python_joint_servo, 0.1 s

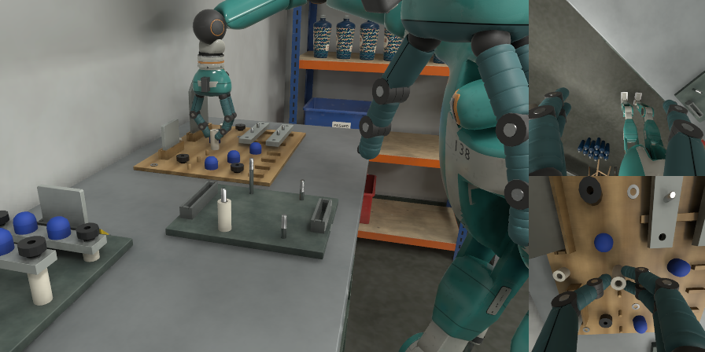R joints 96 102 -97 96 104 -70 -129, 420 -516 901, -1 0 -100, -76 65 1, 13, tips 0 -16 145, 12 14 147, -12 15 147. L joints 134 69 -107 92 -61 84 -47, 508 232 1076, 0 0 -100, 0 -100 0, 126, tips 0 75 145, 12 -74 147, -12 -74 147. Torso joints 449. Base. Camera 736 435 1180, -40 -84 -36, -91 42 2
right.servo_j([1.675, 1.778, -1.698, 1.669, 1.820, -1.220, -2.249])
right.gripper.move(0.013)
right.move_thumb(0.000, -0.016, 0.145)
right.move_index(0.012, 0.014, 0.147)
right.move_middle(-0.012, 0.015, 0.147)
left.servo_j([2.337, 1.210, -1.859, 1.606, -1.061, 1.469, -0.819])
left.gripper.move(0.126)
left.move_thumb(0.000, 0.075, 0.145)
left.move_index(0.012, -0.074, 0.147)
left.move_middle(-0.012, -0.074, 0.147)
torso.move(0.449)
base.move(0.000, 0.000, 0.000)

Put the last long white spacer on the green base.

right.gripper.move(0.000)
right.move_thumb(0.000, -0.006, 0.141)
right.move_index(0.012, 0.007, 0.144)
right.move_middle(-0.012, 0.008, 0.144)
